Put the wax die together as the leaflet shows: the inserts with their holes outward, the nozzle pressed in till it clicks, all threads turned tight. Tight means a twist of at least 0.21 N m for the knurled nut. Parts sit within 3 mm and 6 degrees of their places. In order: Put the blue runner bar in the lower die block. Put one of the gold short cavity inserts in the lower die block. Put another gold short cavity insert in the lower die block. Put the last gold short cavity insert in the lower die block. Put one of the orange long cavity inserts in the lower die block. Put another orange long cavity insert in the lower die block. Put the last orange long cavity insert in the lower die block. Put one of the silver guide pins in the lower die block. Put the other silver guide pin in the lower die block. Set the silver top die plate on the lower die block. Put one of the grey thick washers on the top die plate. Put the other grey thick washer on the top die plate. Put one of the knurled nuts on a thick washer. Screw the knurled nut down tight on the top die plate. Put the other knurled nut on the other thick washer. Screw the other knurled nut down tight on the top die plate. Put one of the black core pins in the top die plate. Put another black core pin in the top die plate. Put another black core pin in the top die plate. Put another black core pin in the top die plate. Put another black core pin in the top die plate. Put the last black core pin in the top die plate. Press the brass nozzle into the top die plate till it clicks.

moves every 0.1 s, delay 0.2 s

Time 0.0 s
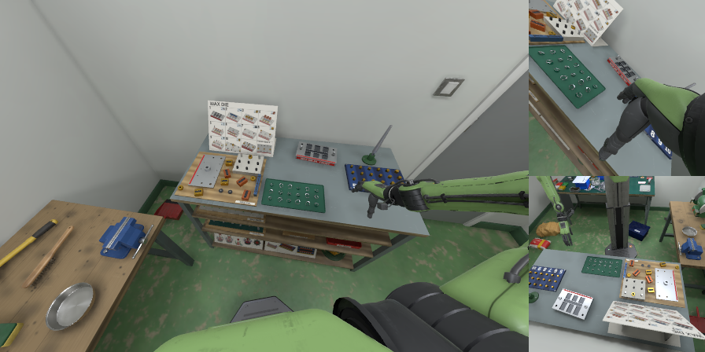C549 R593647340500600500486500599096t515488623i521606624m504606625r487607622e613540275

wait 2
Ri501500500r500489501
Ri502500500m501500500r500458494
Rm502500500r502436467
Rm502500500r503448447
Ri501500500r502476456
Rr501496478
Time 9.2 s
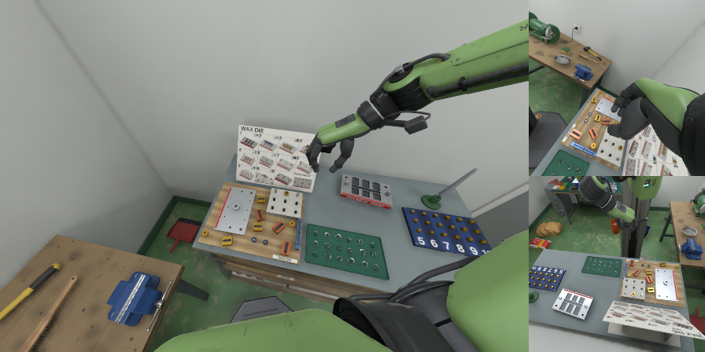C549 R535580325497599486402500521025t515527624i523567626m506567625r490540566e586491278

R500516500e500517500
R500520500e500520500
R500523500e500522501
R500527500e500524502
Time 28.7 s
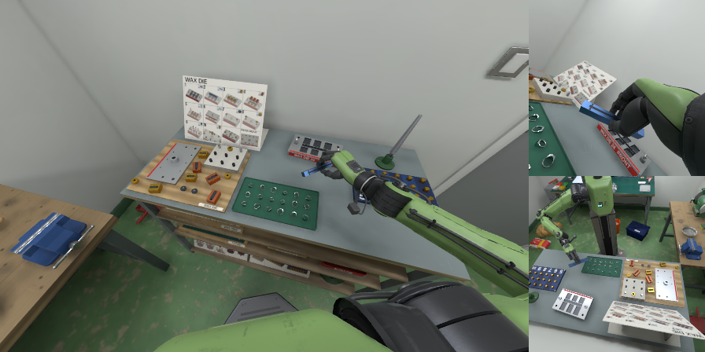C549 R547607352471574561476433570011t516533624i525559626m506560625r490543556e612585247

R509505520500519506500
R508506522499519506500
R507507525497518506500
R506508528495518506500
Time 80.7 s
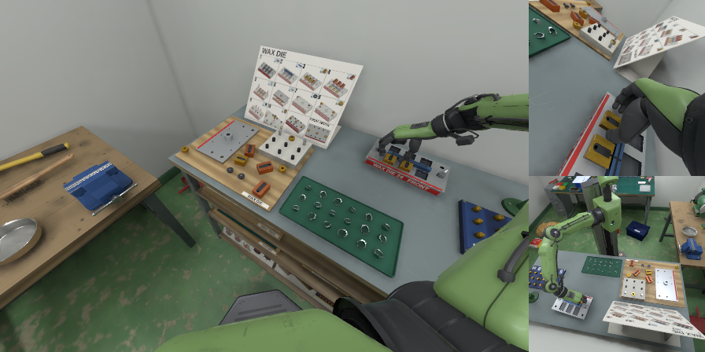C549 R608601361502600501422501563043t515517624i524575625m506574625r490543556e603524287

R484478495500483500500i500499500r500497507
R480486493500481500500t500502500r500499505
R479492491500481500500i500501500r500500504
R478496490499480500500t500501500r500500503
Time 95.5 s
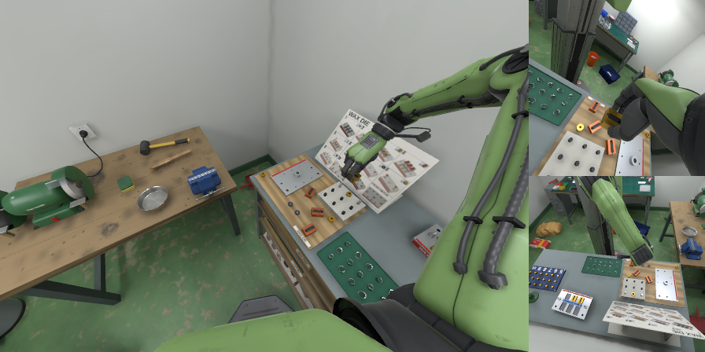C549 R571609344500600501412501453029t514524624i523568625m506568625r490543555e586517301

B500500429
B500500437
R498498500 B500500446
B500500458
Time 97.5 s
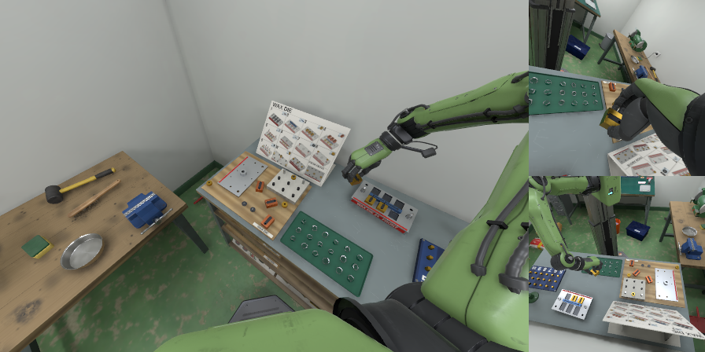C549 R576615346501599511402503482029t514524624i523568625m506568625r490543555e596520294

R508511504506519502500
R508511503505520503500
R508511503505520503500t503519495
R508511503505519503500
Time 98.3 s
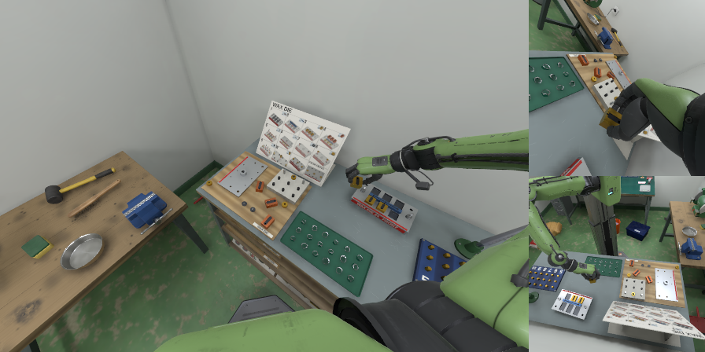C549 R583625349503597525407494536029t516524624i523568625m506568625r490543555e610531278

R508509502504519505500
R508508502504519505500
R508508502504520505500
R508508501503520505500
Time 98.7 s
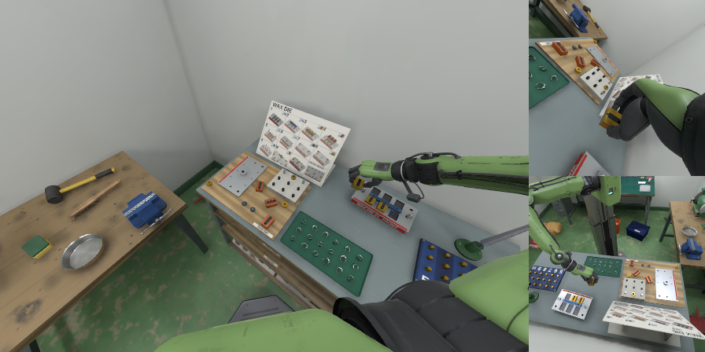C549 R586629350504596529420485559029t516524624i523568625m506568625r490543555e615539269

R508507501503519505500
R508507501503519504500t500520495
R509507500504519505500
R509506500503519505500
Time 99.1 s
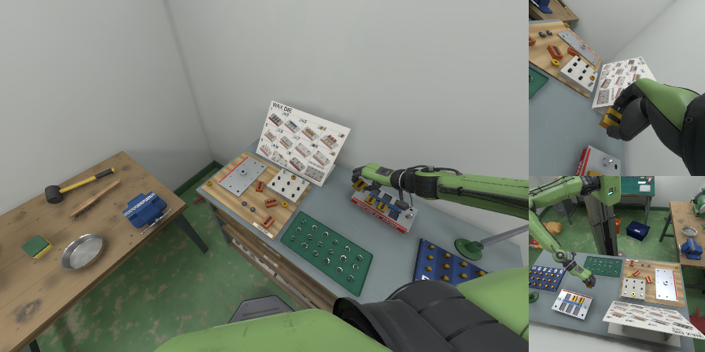C549 R590632351505595532441477577029t516524624i523568625m506568625r490543555e618548262

R510506499503519505500
R510506500503519505500
R510507499503519505500
R510506499503519505500
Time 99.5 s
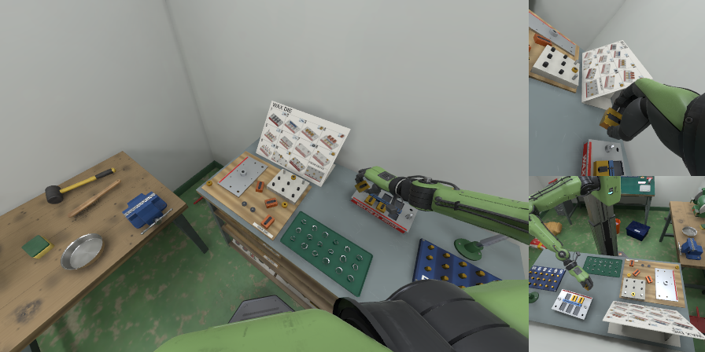C549 R594635351508594534466470589029t515524624i523567625m506568625r490543555e619558255

R510505499502519505500
R511505499502520505500
R510505498502520505500
R510505498502519505500
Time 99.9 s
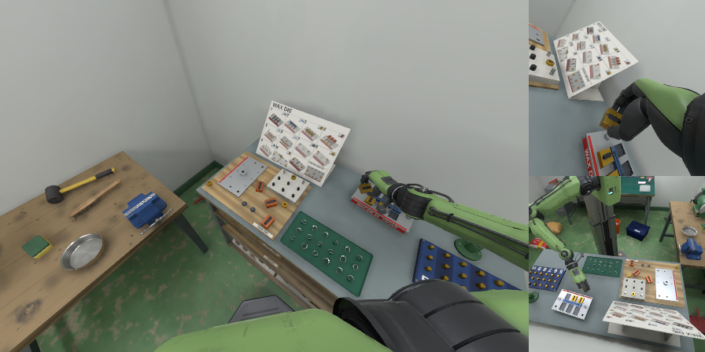C549 R599638351510593535493466594029t514524624i523567625m506568625r490543555e618568249

R510504499502518505500
R507503499501512503500
hold
hold
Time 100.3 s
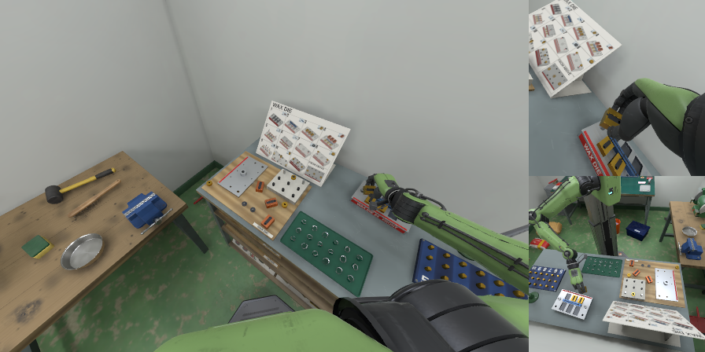C549 R603640350513593535521463591029t514524624i523567625m506568625r490543555e616577246

hold
R504501499501507502500
R508504498501515504500
R511505498501519505500
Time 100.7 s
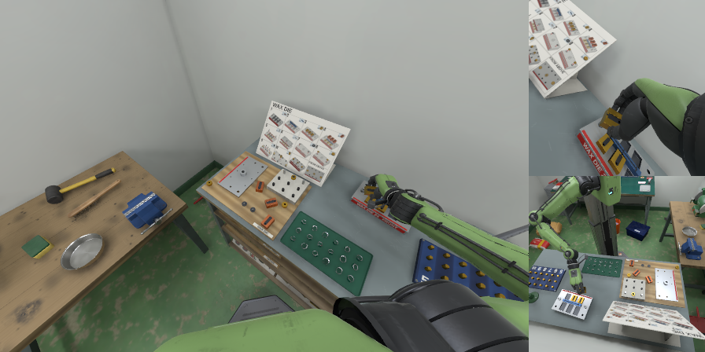C549 R604641350513593534522463590029t514524624i523567625m506568625r490543555e615578245

R511505498501520505500
R511504498501520505500
R511504497501520505500
R511504497501519505500
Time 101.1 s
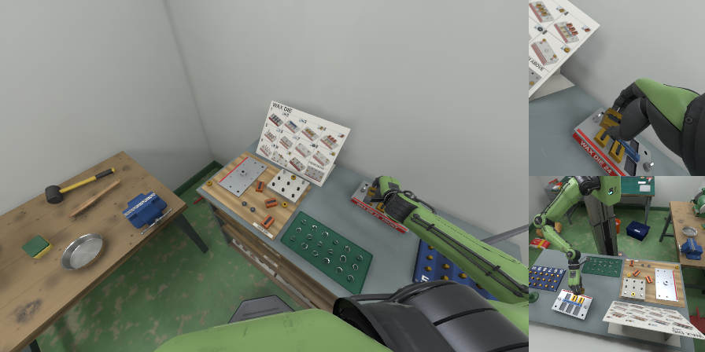C549 R608643349515593532548465580029t514524624i523567625m506568625r490543555e611589245

R511504497501519505500
R511504498500519505500t503520495i499491498
R511504498500520505500
R511504498500520505500
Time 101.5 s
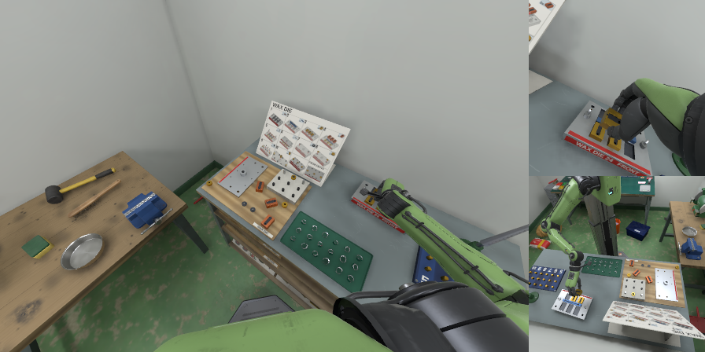C549 R613645347516594529571468563029t514524624i523567625m506568625r490543555e606596247

R511504498500519505500
R511504498500519505500
R511503498500520505500
R511503498499520505500
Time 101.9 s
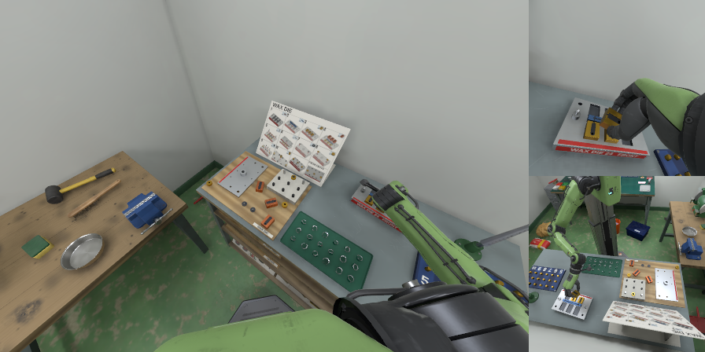C549 R618648346516596524587475542029t515524624i523568625m506568625r490543555e601602251

R511503498499519505500
R511503498499519504500
R511502498499520505500
R511502497499520505500
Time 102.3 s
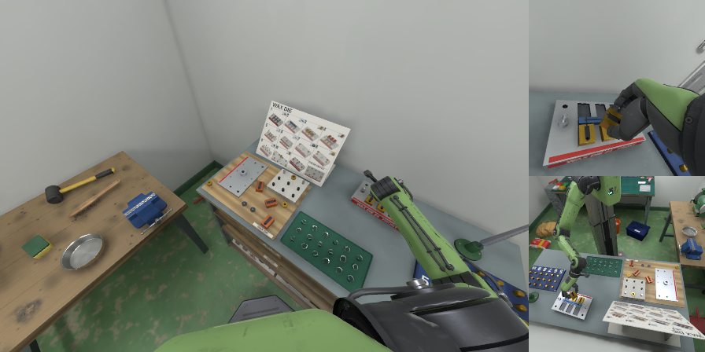C549 R622650346515597519597482516029t515524624i523568625m506568625r490543555e596606259

R511502497499520504500
R512501496498519504500
R511501496498519504500
R510501495498519504500
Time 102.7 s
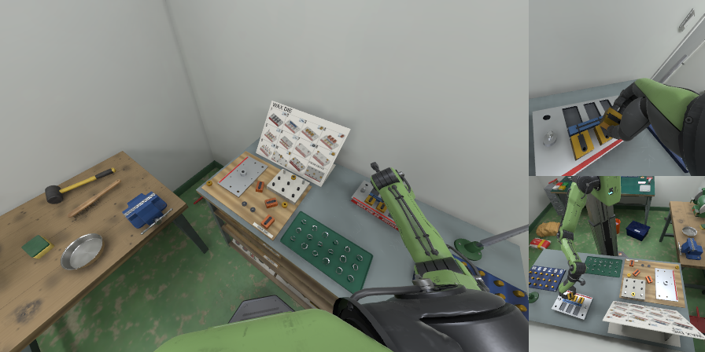C549 R627651344513598513599489488029t515524624i523568625m506568625r490543555e592606267

R510500494498520504500
R509499493497520504500
R508499493497519504500
R506499492497519504500
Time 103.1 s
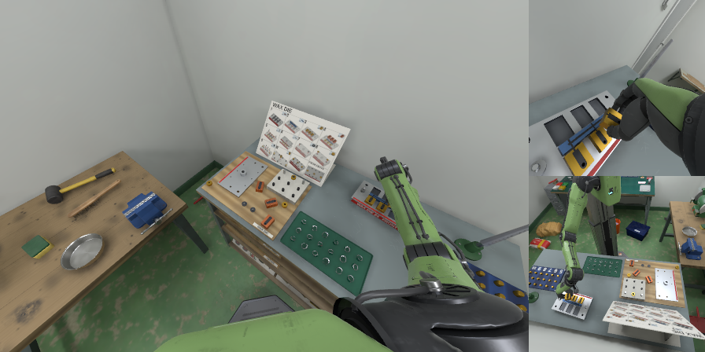C549 R631652342509599507592494462029t515524624i523568625m506568625r490543555e589604276

R505498491497518504500t501520495
R503498492497516503500
R501498493497513503500
R500498494498509502500
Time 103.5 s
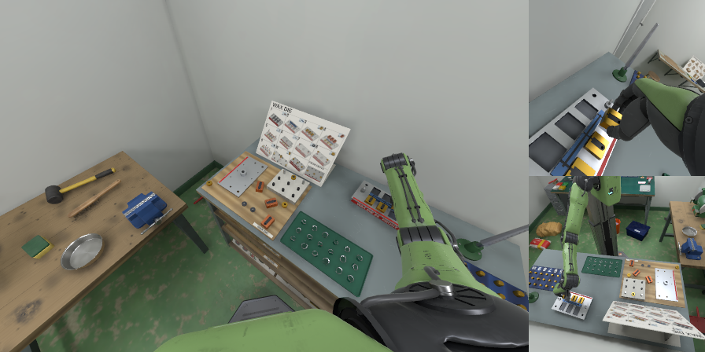C549 R633652339505600501579497439029t515524624i523568625m506568625r490543555e587600284

R500498496498506501500
hold
hold
R500499499
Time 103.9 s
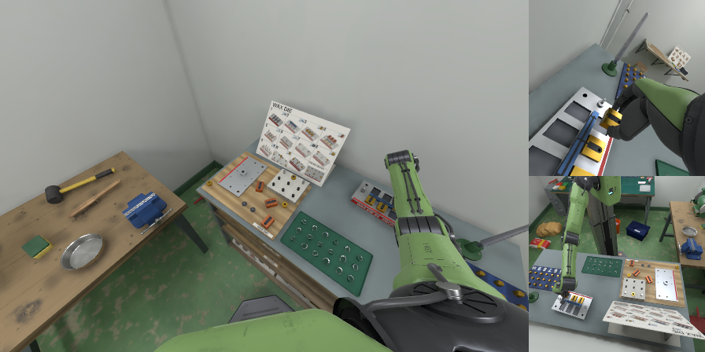C549 R634652337502600498571497430029t515524624i523568625m506568625r490543555e587598287

hold
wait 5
R501507499500500500500
R502515499501500500500
R502521499
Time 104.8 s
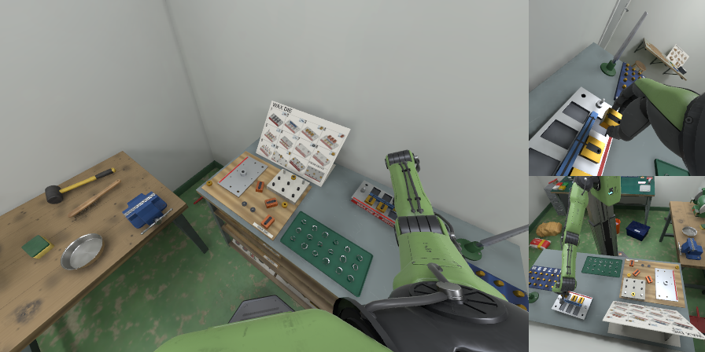C549 R634653336502600498571497430029t515524624i523568625m506568625r490543555e587598287

R502520499502499500500
R501516499
R500510499501500500500
R499504500
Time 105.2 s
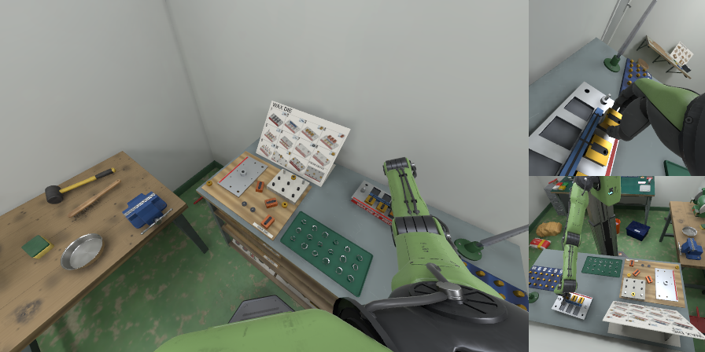C549 R635661336501600500572499431029t515524624i523568625m506568625r490543555e585600287

hold
hold
hold
R500499500
R500501500
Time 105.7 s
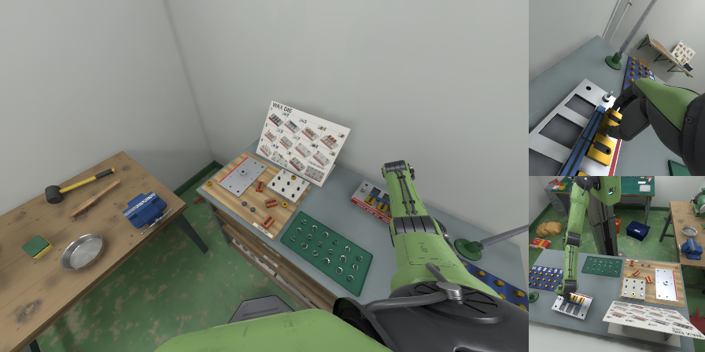C549 R635662336501600500572499430029t515524624i523568625m506568625r490543555e585600287

R500501500500500500500
R499501500
R500501500
R500503500
R500504500501500500500
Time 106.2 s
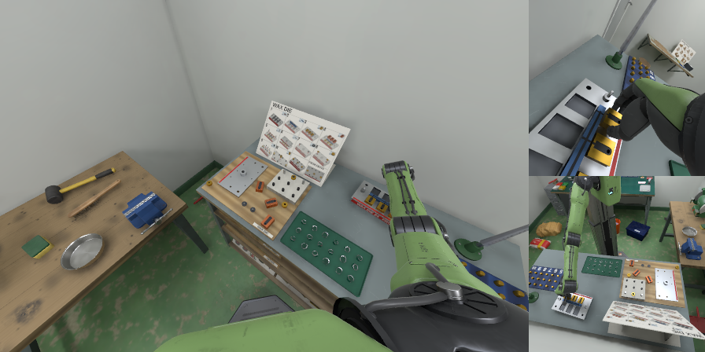C549 R635663336501600500572500430029t515524624i523568625m506568625r490543555e585600287

R499504500t500520495
R499504500
R499504500
hold
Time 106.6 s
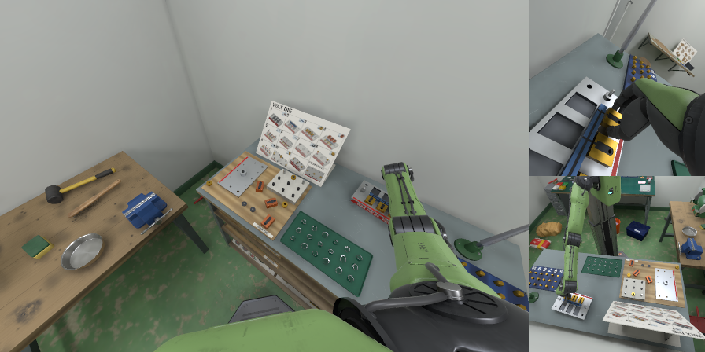C549 R635665336501600501572500430029t515524624i523568625m506568625r490543555e584600288

R499501501
R500501500500500500500
hold
hold
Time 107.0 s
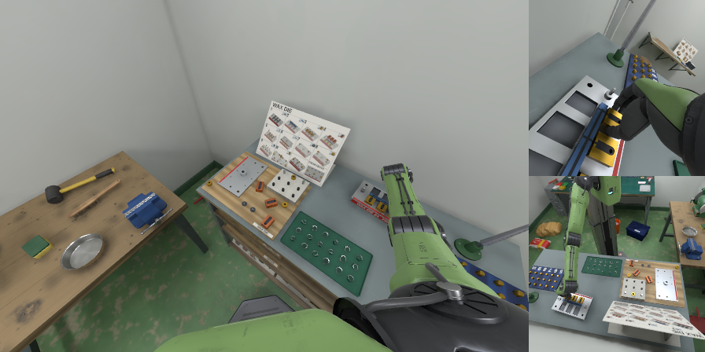C549 R635666336501600502572501430029t514524624i523568625m506568625r490543555e584600288

R500499500
hold
hold
hold
hold
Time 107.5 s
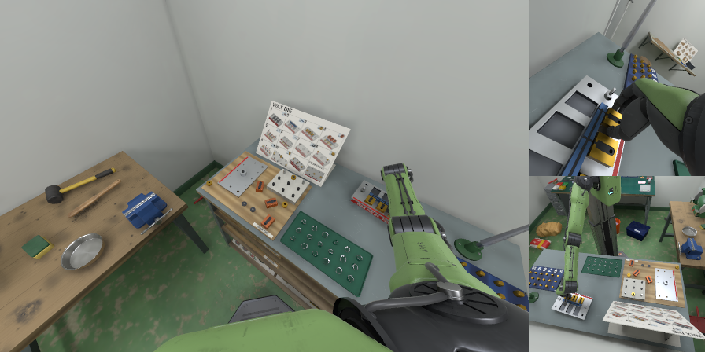C549 R635666336501600502572501430029t514524624i523568625m506568625r490543555e584600288

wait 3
Rt501514497i499493498m500493498
Rt500504499i500498499m500498499
Rt500499500i500501500m500501500
Rt500498500i500502500m500502500
Rt500497500i500503500m500503500
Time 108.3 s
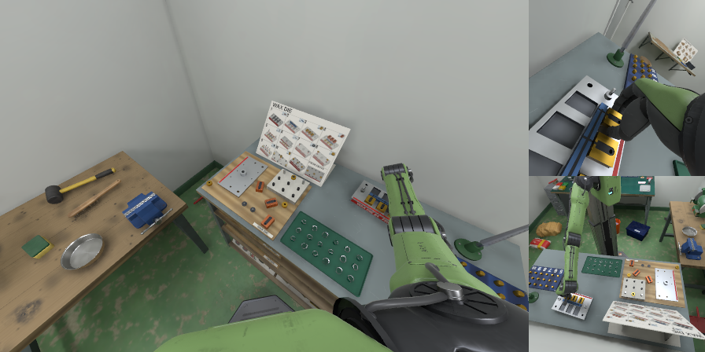C549 R635666336501600502572501430031t514523625i523568625m507569625r490543555e584600288

Rt500496500i500505500m500504500
Rt500497500m500504500r500498505
Rt501498500r500499505
Rr500499505
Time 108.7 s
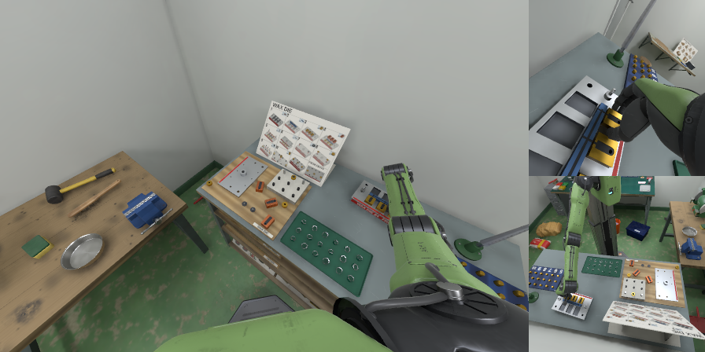C549 R635665336501600502572501430038t514520624i523573625m507573625r490543556e584600288

Rr500499505
Rr500499505
Rr500499504
hold
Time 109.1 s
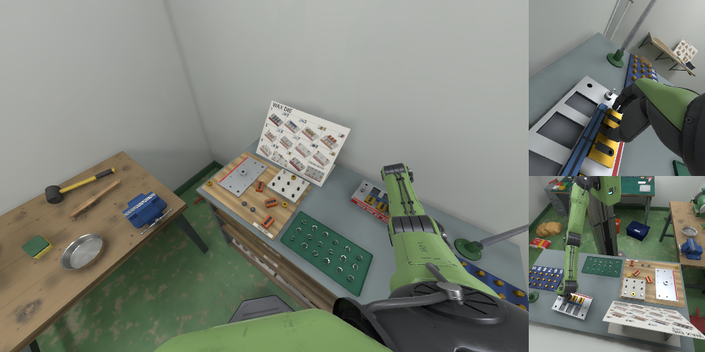C549 R635665336501600502572501430039t515520624i523574625m507574625r490541563e584600288

R499498500r500499501
R499491500499500500500
R499483501498500499500
R497475502498496499500
R494473502497492498500t500501500
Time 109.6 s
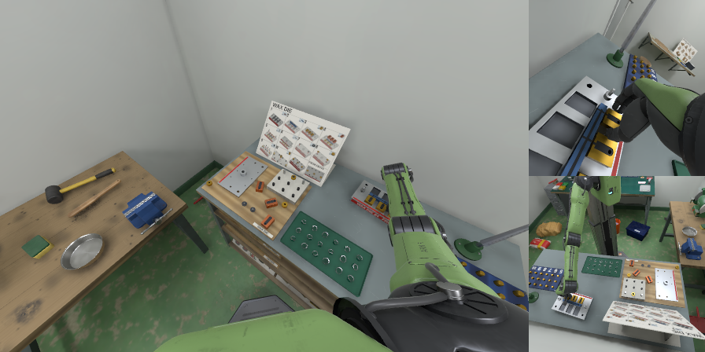C549 R635663336501600501572500430040t515519624i523574625m507574625r490540566e585600287

R489477502497487499500
R485484503497483500500
R481489503497481500500
R479492503497481501500
